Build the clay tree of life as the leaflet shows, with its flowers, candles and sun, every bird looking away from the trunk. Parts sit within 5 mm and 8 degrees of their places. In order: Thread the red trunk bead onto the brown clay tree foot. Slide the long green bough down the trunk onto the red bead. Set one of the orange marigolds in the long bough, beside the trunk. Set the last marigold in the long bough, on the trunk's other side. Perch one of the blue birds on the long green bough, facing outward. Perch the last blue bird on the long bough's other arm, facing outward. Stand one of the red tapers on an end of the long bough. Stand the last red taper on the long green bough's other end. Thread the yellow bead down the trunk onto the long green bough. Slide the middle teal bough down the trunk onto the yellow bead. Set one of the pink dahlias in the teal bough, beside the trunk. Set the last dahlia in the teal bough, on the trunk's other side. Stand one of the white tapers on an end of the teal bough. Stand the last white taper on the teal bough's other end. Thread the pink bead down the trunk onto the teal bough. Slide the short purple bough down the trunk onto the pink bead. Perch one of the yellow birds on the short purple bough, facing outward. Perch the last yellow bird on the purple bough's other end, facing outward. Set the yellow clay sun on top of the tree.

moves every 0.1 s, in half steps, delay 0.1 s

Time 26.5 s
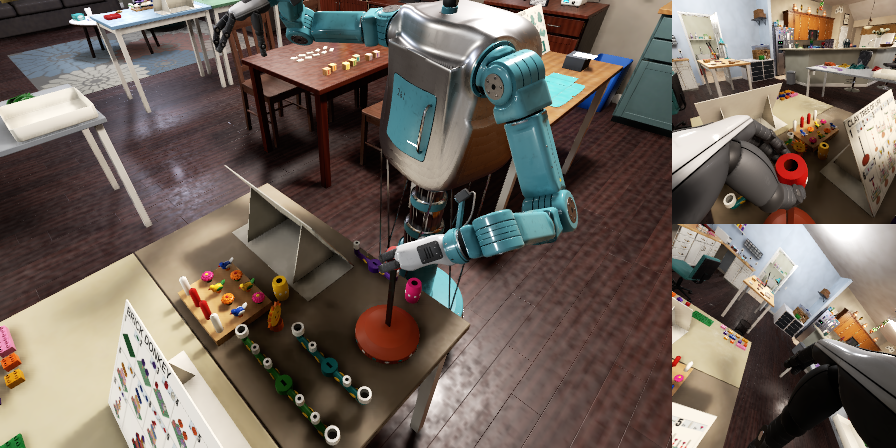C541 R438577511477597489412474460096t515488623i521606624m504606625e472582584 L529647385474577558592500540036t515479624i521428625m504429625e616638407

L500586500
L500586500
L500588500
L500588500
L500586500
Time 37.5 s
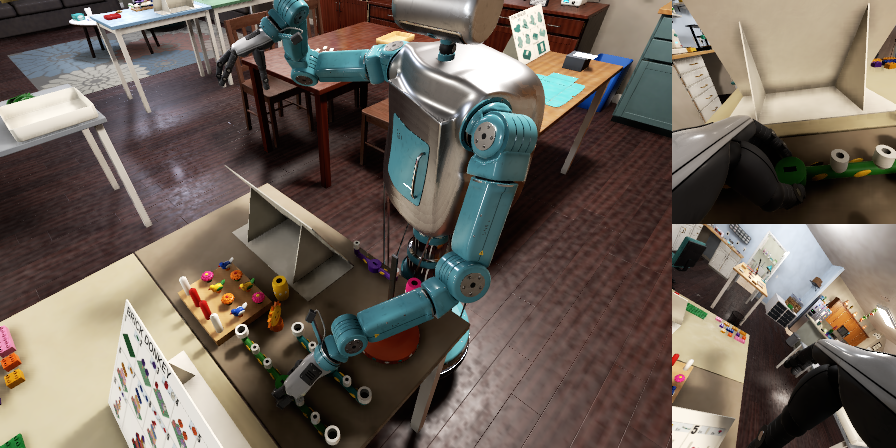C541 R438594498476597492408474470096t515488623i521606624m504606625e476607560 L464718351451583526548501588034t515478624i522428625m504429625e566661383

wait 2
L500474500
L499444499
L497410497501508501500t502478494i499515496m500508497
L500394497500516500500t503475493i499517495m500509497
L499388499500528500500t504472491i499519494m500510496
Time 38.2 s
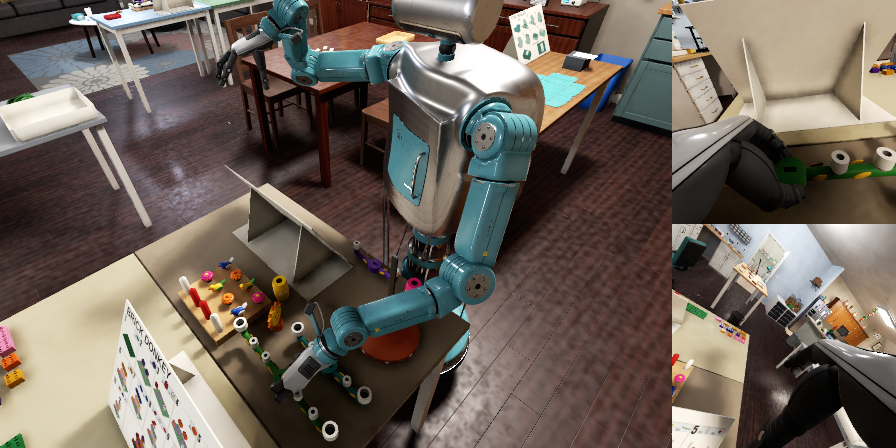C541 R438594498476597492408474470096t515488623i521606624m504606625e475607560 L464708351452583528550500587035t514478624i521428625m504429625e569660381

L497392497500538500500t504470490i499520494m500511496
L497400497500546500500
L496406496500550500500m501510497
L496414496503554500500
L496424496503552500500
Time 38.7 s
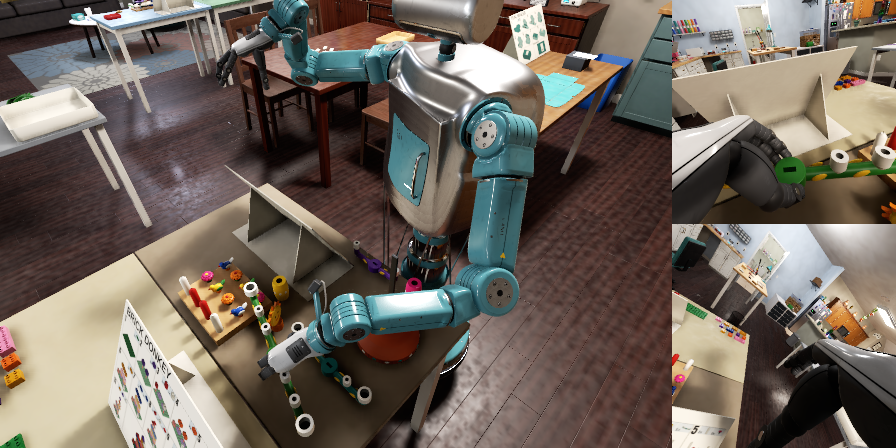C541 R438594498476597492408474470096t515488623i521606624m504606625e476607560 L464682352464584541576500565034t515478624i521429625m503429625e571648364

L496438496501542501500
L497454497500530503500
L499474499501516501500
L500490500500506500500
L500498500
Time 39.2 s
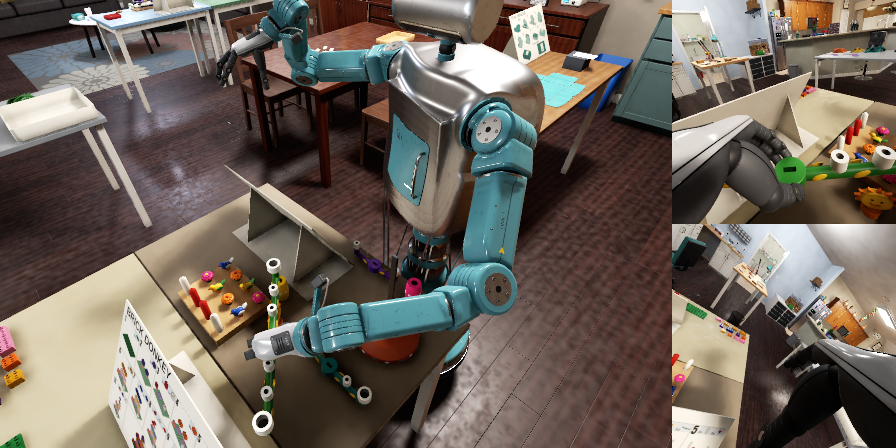C541 R438594498476597492408474470096t515488623i521606624m504606625e476607560 L464668351479583552593500537034t515478624i521429625m504429625e564639358

hold
hold
B500499504
B500498511
B499497520
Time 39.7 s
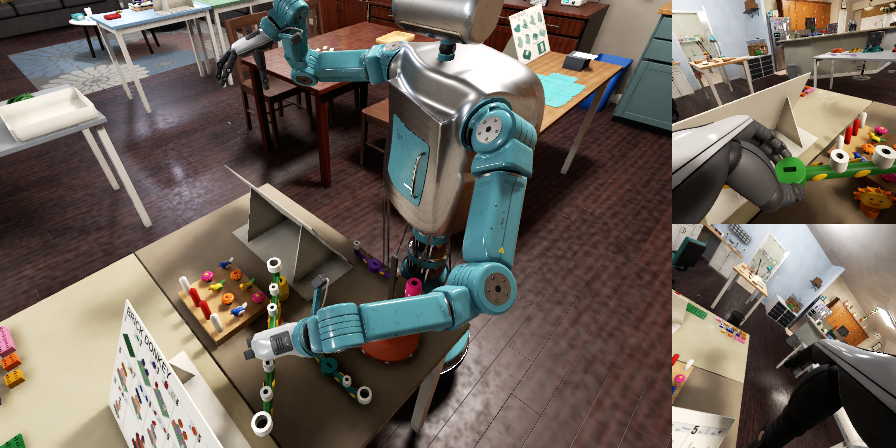C541 R438594498476597492408474470096t515488623i521606624m504606625e475607559 L464668351480583552593500537034t515478624i521429625m504429625e564639358

B499497527
B499496535
B499495542
B499494549
B499493554
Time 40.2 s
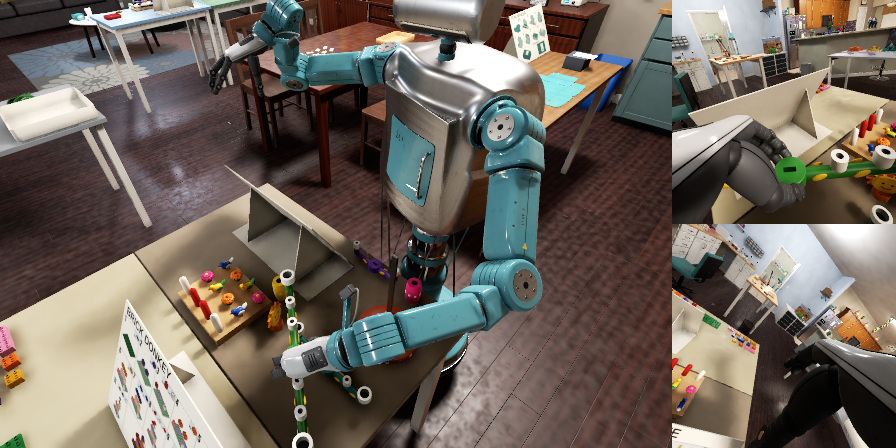C541 R437594484477597489412475459096t515488623i521606624m504606625e466607549 L479668341474583549588500547034t515478624i521429625m504429625e578639359

B499492560
B498491566
B498491570
B499491574
B499490577
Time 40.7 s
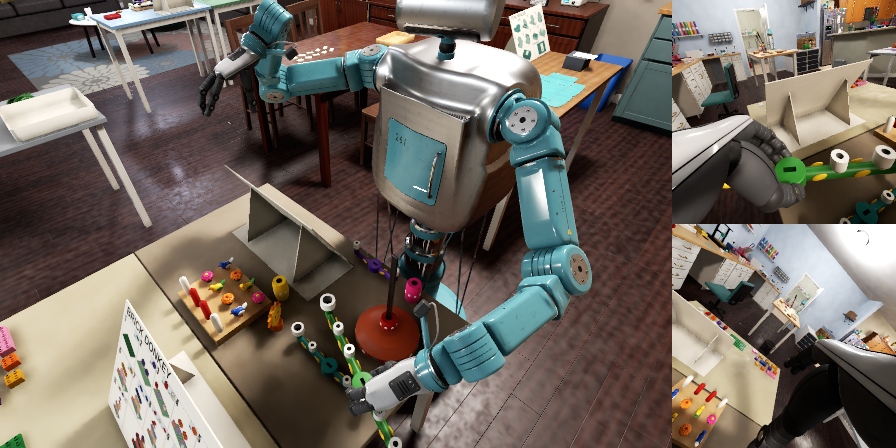C541 R438594455480597484424475440096t515488623i521606624m504606625e452606526 L513668327463583541574500567034t515478624i521429625m504429625e605639368

B498489580
B498489581
B499490582
B499490582
B498490581
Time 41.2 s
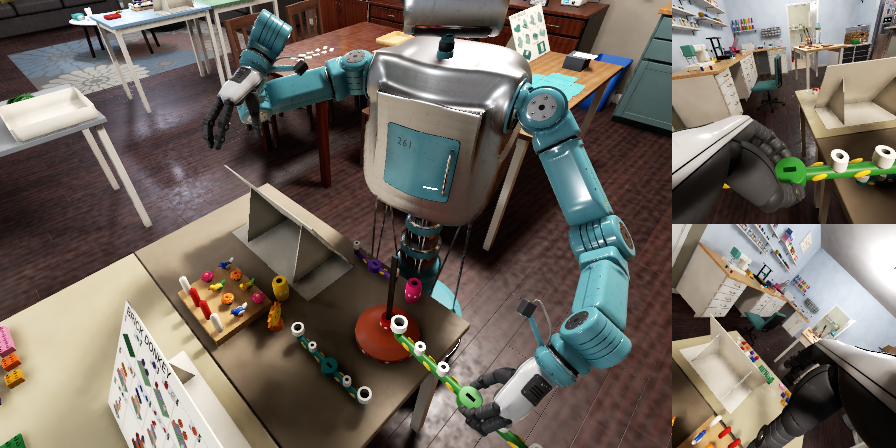C541 R450594420486597479446475420096t515488623i521606624m504606625e442606491 L561668320452583528551500586034t515478624i521429625m504429625e636639387

B498490579
B498490577
B499490574
B499491571
B499492566
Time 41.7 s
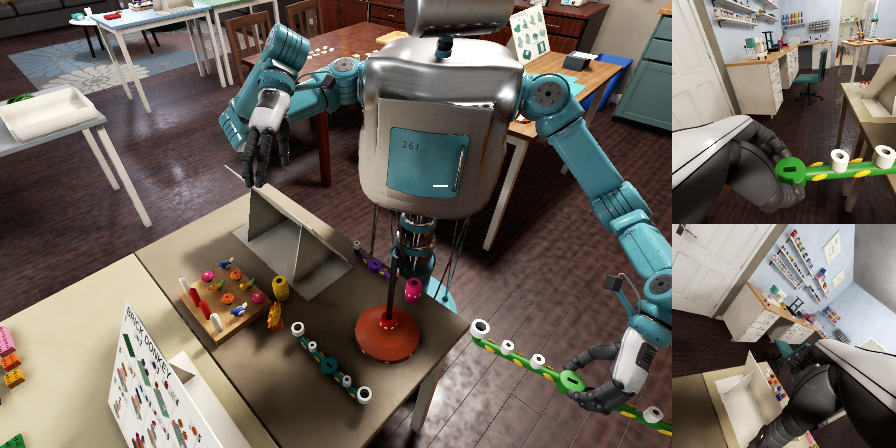C541 R472594391493597476473475407096t515488623i521606624m504606625e443606456 L607668328446583512523500597034t515478624i521429625m504429625e659639414

B498492561
B498493555
B499494549
B500495542
B499495535
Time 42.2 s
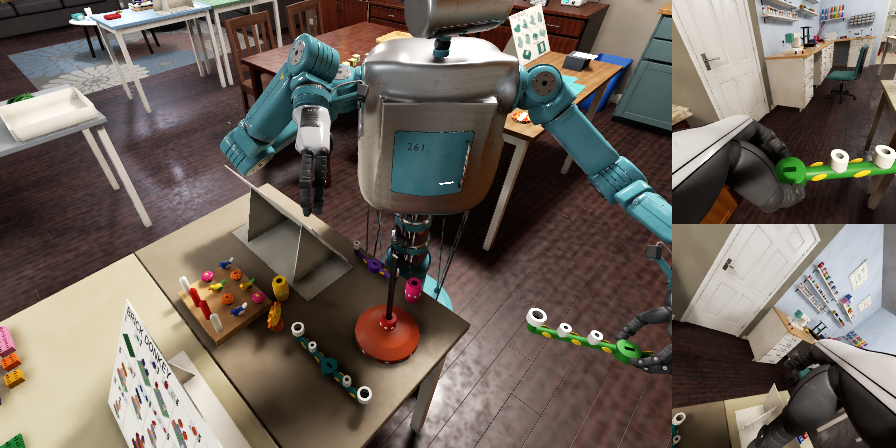C541 R492594375498597475493475404096t515488623i521606624m504606625e450606431 L637668342444583501502500600034t515478624i521429625m504429625e671639439

B499496528
B499497520
B500499512
hold
hold
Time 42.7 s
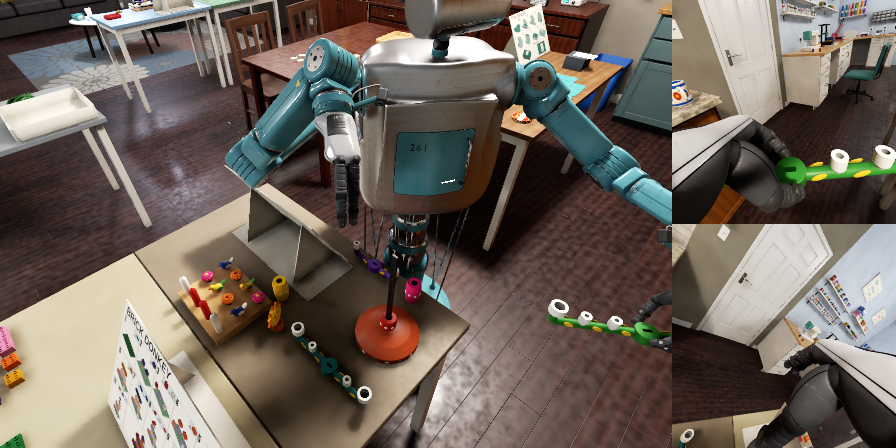C541 R504594368501597474504474403096t515488623i521606624m504606625e455606420 L652668351445583495491500600034t515478624i521429625m504429625e674639449

hold
hold
hold
L496498501
L473488507500506500500
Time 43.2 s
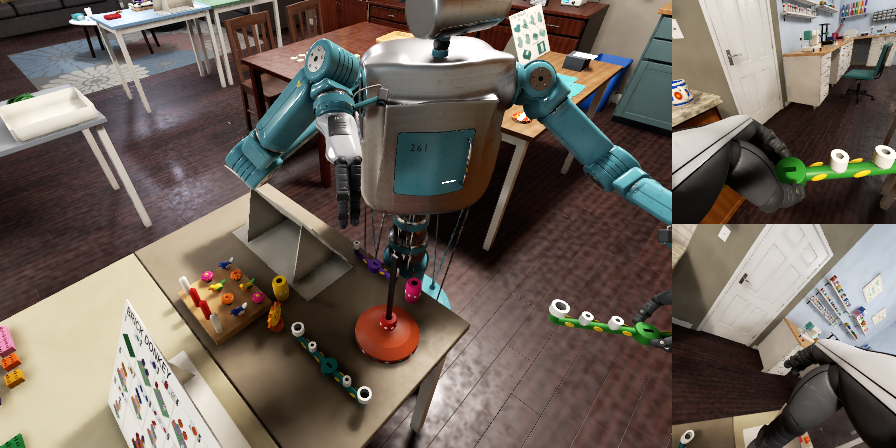C541 R504594368501597474504474403096t515488623i521606624m504606625e455607420 L652668351445583495491500600034t515478624i521429625m504429625e674639449

L445478515500512500500
L415466522500516500500
L397458526500518500500
L385454529500520500500
L384454530501520501500
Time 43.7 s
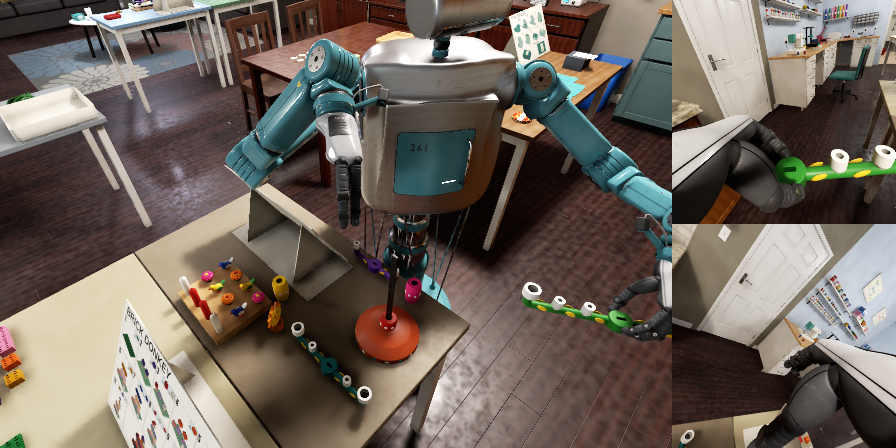C541 R504594368501597475504474403096t515488623i521606624m504606625e455607420 L639663355445583500499500600034t515478624i521429625m504429625e673640450

L384456530501520501500
L382454529499520501500
L381454530499520501500
L382456531501520501500
L382456531501518501500
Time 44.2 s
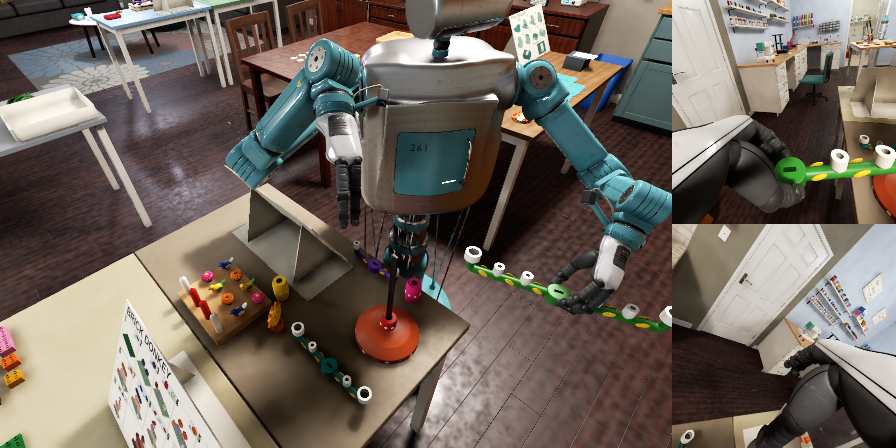C541 R504594368501597475504474403096t515488623i521606624m504606625e455607420 L605650365446583510519500598034t515478624i521429625m504429625e666641442

L382458529500518500500
L381458530500518500500
L381458530500518500500
L381460530500518503500
L381464530500520503500
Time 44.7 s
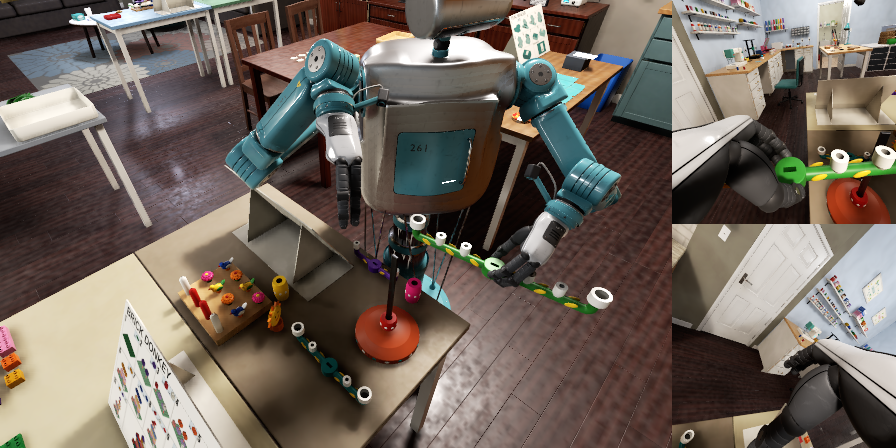C541 R504594368501597474504474403096t515488623i521606624m504606625e455606420 L573640373448583519535500594034t515478624i521429625m504429625e651639430

L379468531500520500500
L378472533500518500500e430464457
L379484531500518500500e434466464
L389500527499516501500e431480478
L419522520500510503500
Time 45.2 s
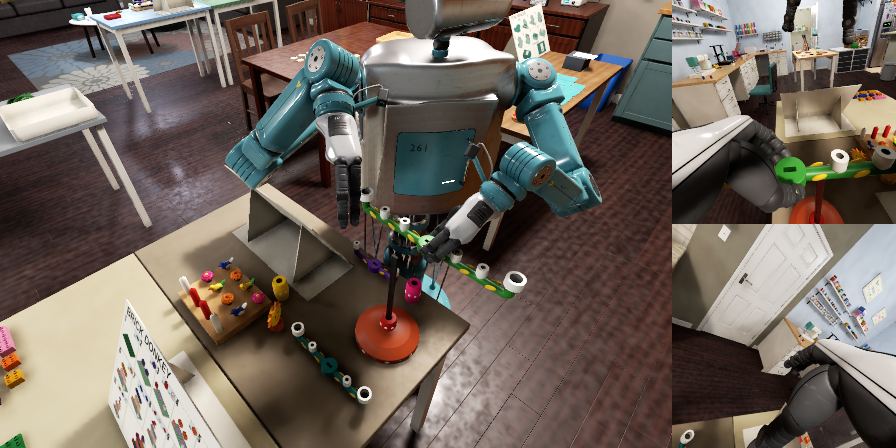C541 R504594368501597474504474403096t515488623i521606624m504606625e455607420 L542632382453583529551499586034t515478624i521429625m504429625e631633419

L453534512
L483528505i500520494m500509497
hold
hold
hold
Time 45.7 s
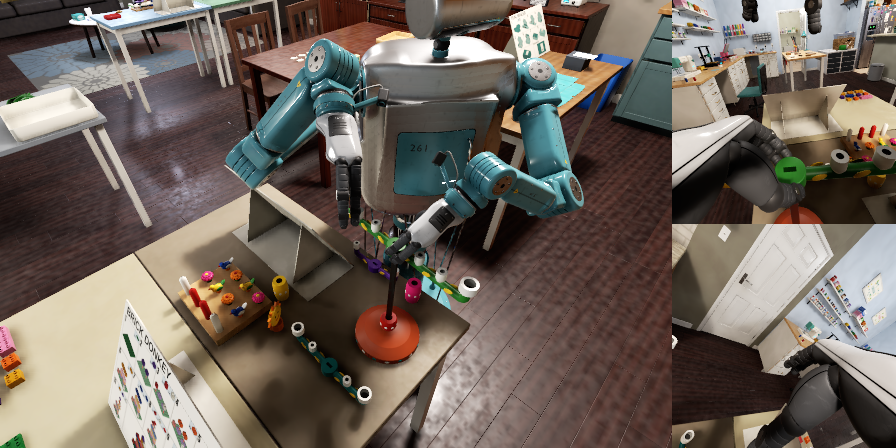C541 R504594368501597474504474403096t515488623i521606624m504606625e455607420 L530638386453583531555500584034t515478624i521429625m504429625e623634419

hold
L501502499
L501504499499500499500
L501506499500500497500
L501508499
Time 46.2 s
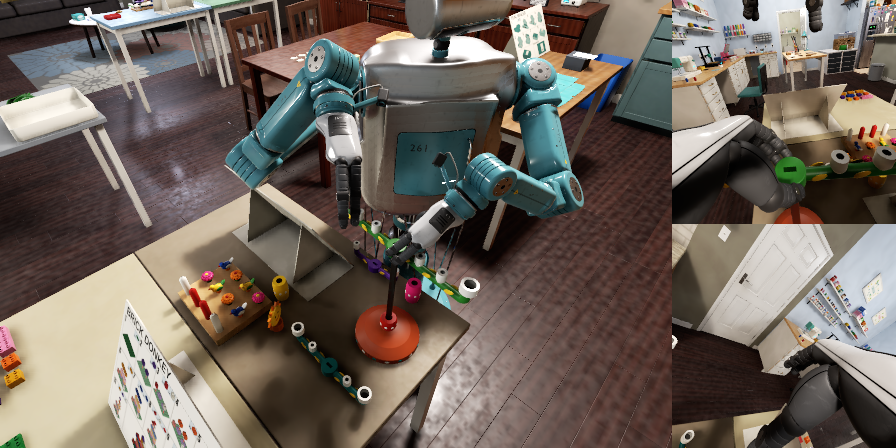C541 R504594368501597474504474403096t515488623i521606624m504606625e455607420 L530638386453583530554500584034t515478624i522429625m504429625e623635419

L499510499
L500510500500498500500
L500506500
L500506500
L500508500
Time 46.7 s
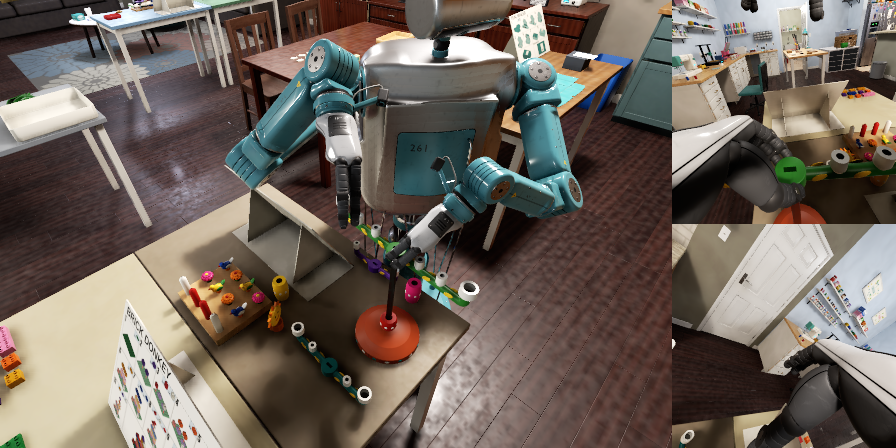C541 R504594368501597474504474403096t515488623i521606624m504606625e455607420 L530641385454583530554499584034t515478624i522429625m504429625e624635420

L500508500
L500508500
L500508500
hold
hold
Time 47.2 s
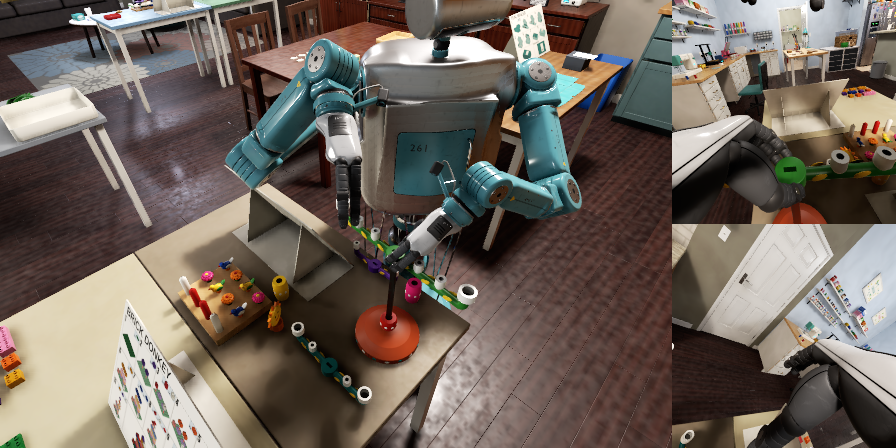C541 R504594368501597474504474403096t515488623i521606624m504606625e455607420 L530643385454583530554499584034t515478624i522429625m504429625e624637421

L501502499
L500522500
L501546501
L501566501
L501580499
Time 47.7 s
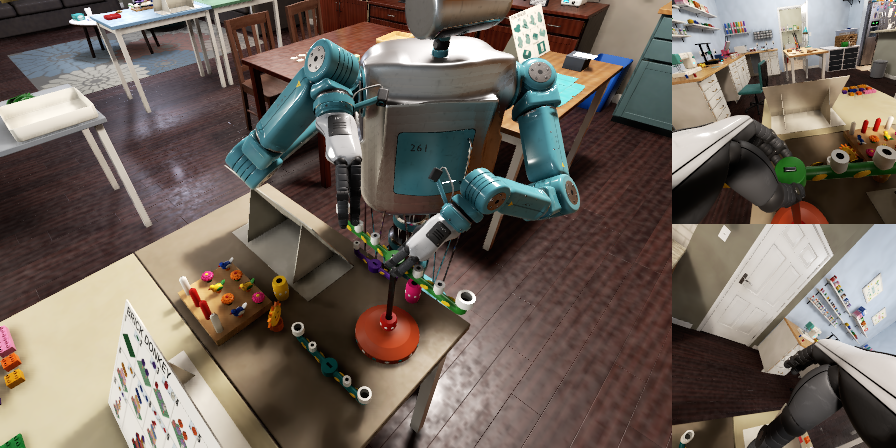C541 R504594368501597474504474403096t515488623i521606624m504606625e455607420 L530649385454583530554499584034t515478624i522429625m504429625e624639422

L501586499
L501588499
L501588499
L503586500
L503586500
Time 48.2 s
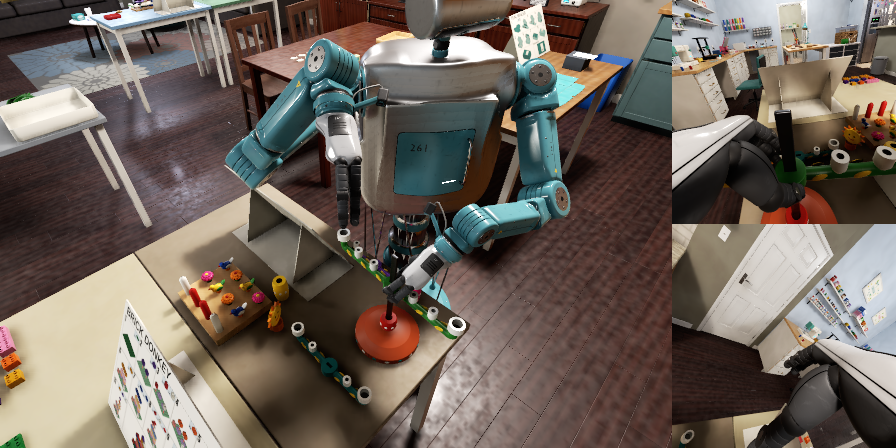C541 R504594368501597474504474403096t515488623i521606624m504606625e455607420 L530671385454583530554499584034t515478624i522429625m504429625e625648429

L501586499
L501582499
L501572499
L501554499
L501536499
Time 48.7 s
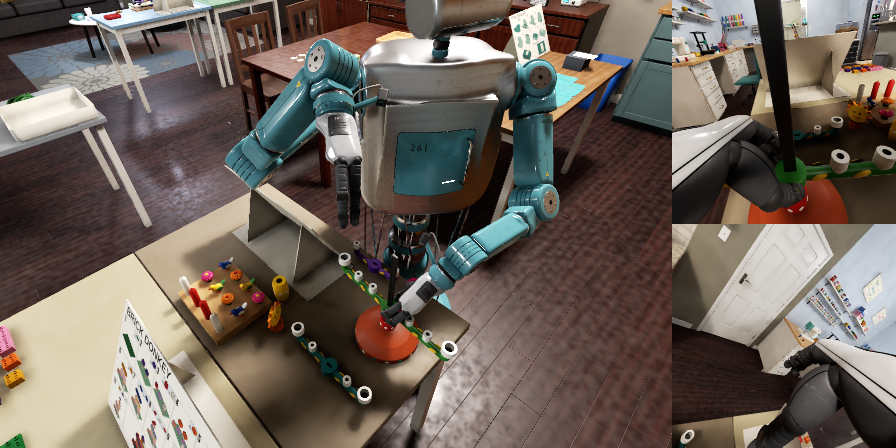C541 R504594368501597474504474403096t515488623i521606624m504606625e455607420 L530691385454583530554499584034t515478624i522429625m504429625e623653435

L501518499
hold
hold
hold
R490512504501514499500t500505501i500495501m500494500e490494507 Lt502484496i499510497m500504499
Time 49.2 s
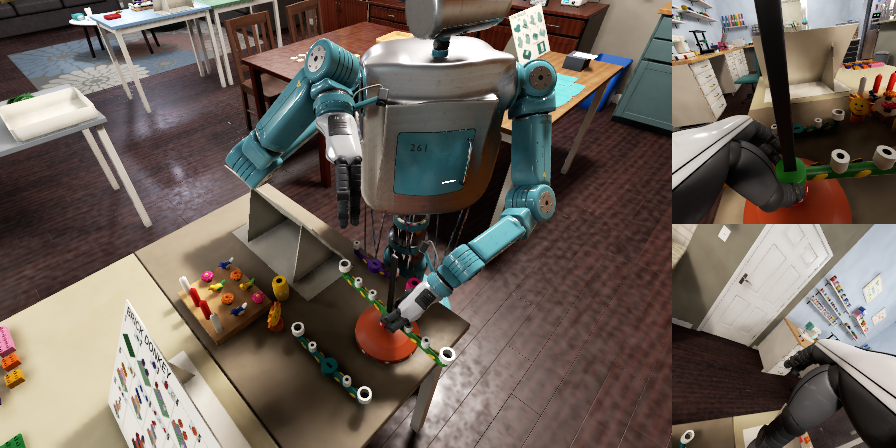C541 R504594368501597474504474403096t515488623i521606624m504606625e455607420 L530698385454583530554500584034t515478624i522429625m504429625e622654436

R477528511503530500500t500511501i500489501m500489500e477486517 Lt500499500i500501500m500501500
R460550519503540500500t500511501i500488501m500488500e454486536 L500498500t500501500i500499500m500499500
R446568525501542499500t500512500i500488500m500488500e443488553 L501494499t500501500i500499500m500498500
R439580529501542499500t500512500i500489500m500488500e439488563 L507486496t500501500i500498500m500498500
R437582531501542499500t500512500i500489500m500488500e444486563 L513472493t500502500i500498500m500497500
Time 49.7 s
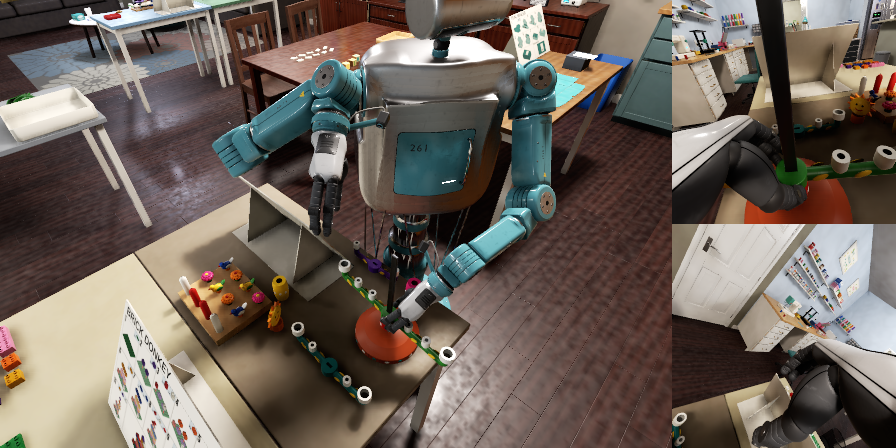C541 R494606372494597477475476406072t515503624i521589626m504591625e447604428 L530697385454583530554499584039t515481624i522427625m504427625e622654436

R436584529503540497500t500510500i500495500m500496500e456498560 L523452489t500509500i500492500m500492500e527484482
R433586529503538497500t500501500i500499500m500499500 L534434483t500510500i499490500m500490500
R433586529503538497500t500501500i500498500m500499500 L551420481497500497500t500507500i499493500
R433586529503538497500t501516498i500488499m500493499 L569416485492500494500
R433584529504536499500t500501500i500499500m500498500 L586426494489502491500
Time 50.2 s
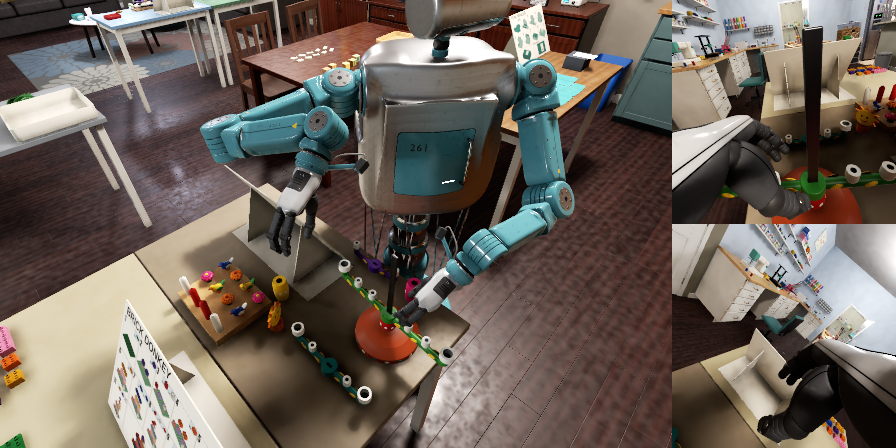C541 R477629381489598481442478421054t515513624i521581626m504583625e436605444 L540682381455585528553501585058t515490624i521417625m504417625e630650432

R432584530504536499500 L598440502487502490500
R432586530503536497500 L606458511483500489500
R432586530503536497500 L612474517482500487500
R432586530504536496500 L613488524482500487500
R430586532506534494500 L613498527482500487500
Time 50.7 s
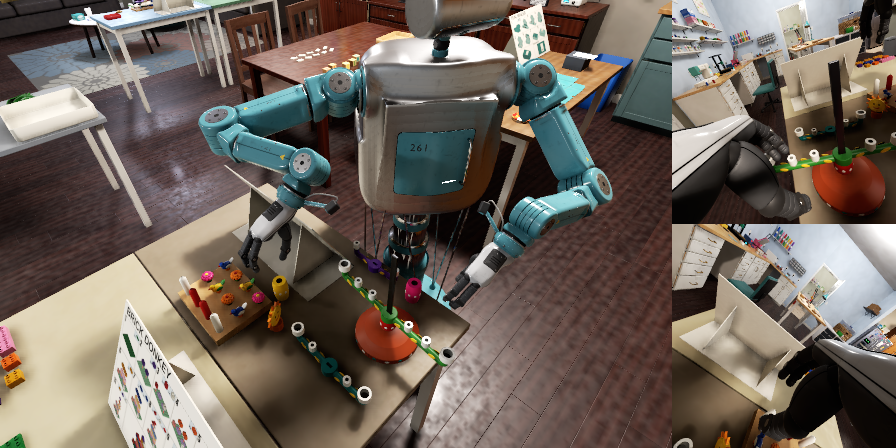C541 R461649388487598488421482441053t515513624i521581626m504581625e431607456 L564670382462591516554508584059t515490624i521417625m504416625e653645436

R430584532504534493500 L613504529480498486500
R430584532504534493500 L611510531480498486500
R429584533504534493500 L611514534482498487500
R429584533504534493500 L610516532482496487500
R429582533503534492500 L610518532482496487500
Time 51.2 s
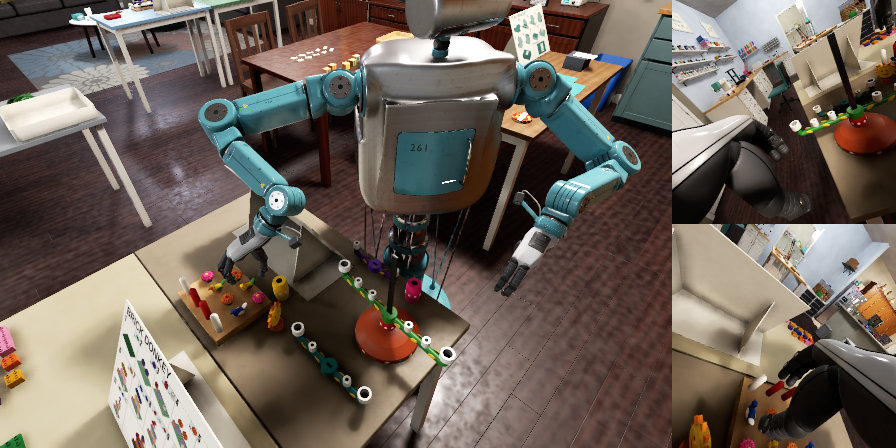C541 R442672397490599496406489468053t515513624i521581626m504581625e429606463 L594671388473596498553517583059t515490624i521417625m504416625e677638454

R428582535503534492500 L607518532482496487500e566428581
R429580536503534492500 L599518532482496487500e554422573
R435576533502532490500 L586516528485496490500
R449564528501522493500 L568514520490498493500
R463546519501510496500 L549510513494498494500
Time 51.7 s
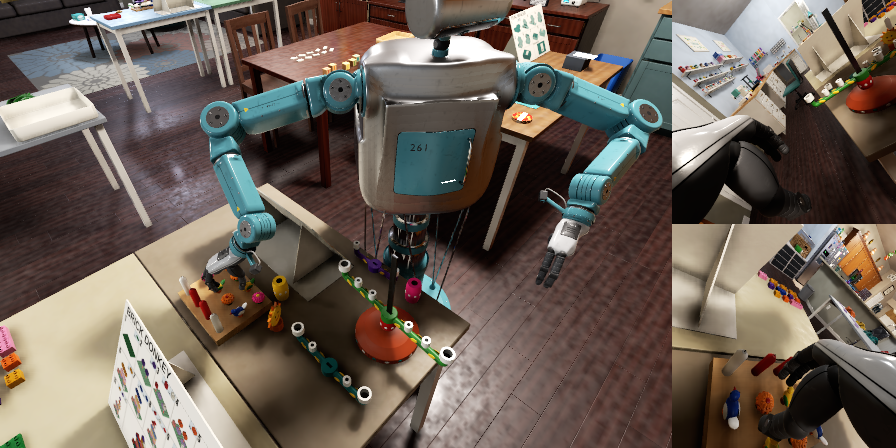C541 R423696408499600500400499501053t515513624i521581626m504581625e428608465 L623676396484597480552525581059t515490624i521417625m504416625e693620474

R480524511500504497500 L527506507
hold
hold
hold
R500516500500500503500t500504500i500495500m500495500
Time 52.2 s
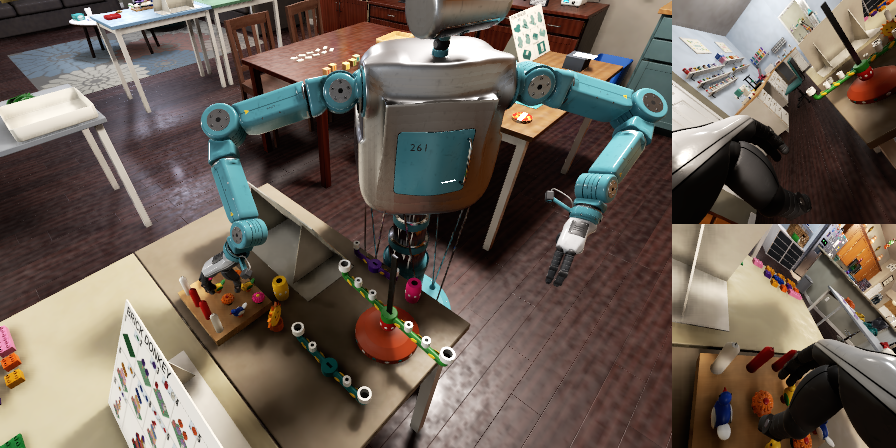C541 R419700410501600501400501504053t515513624i521581626m504581625e429609466 L628677397486597478552526581059t515490624i521417625m504416625e695614478

R499530499
R500540500t500504500i500495500m500495500
R500540500t500504500i500494500m500495500
R500532500t500504500i500494500m500495500
R500518500t500504500i500494500m500495500
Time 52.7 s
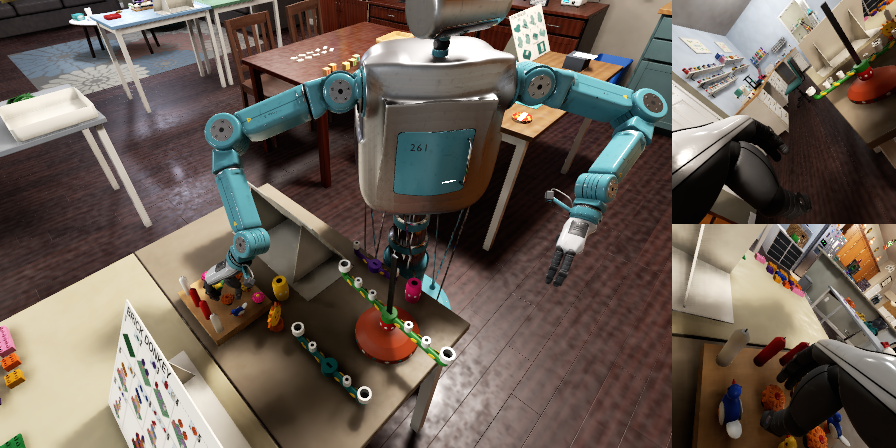C541 R419709410500600501400500504041t515518625i521573626m504574625e430614464 L628677397486597478552526581059t515490624i521417625m504416625e695615478

R500508500t500504500i500494500m500495500
Rt500505500i500494500m500495500
Rt500505500i500494500m500495500
R501500499501500501500t500505500i500499500m500495500
Rt499500500m500495500
